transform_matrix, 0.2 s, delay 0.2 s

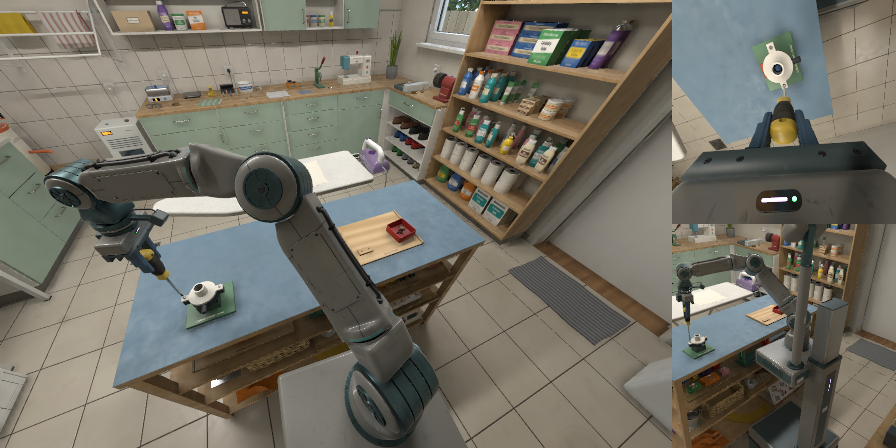R 453 458 262, 1 5 -100, -99 15 0, 31. Base. Head -18 44. Camera 2 126 709, 68 -22 -70, -30 -95 0
matrix: -0.154 -0.988 0.011 0.453 -0.987 0.155 0.054 0.458 -0.055 -0.002 -0.998 0.262; gripper: 0.031
base: 0.000 0.000 0.000
head: -0.308 0.770

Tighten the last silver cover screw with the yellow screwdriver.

matrix: 0.704 -0.710 -0.028 0.453 -0.708 -0.704 0.051 0.457 -0.056 -0.016 -0.998 0.262; gripper: 0.022
